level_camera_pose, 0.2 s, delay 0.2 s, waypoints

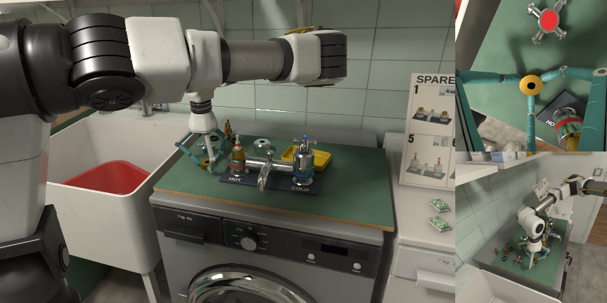R -95 536 861, 0 100 0, 97 0 -23, 38, tips 0 -25 167, 23 13 167, -22 13 167. Base. Camera 1383, -3 48 88, 100 6 0
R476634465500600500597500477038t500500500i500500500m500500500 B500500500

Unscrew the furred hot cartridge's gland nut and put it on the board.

R476634465500600500597500478029t500501500i498499500m502499500
